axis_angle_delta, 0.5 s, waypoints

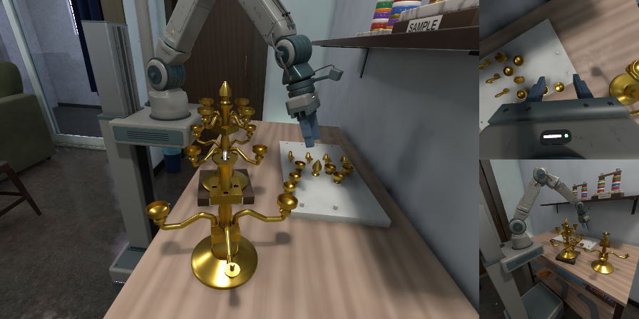R 573 -291 217, 35 -15 -92, -40 -92 0, 55. Base. Camera 439 -885 439, -9 89 -45, 99 12 3

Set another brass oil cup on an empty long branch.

position: 11.8 11.5 -12.4; rotation: 0.07 0.20 -0.98 2.7
base: 0.0 0.0 0.0
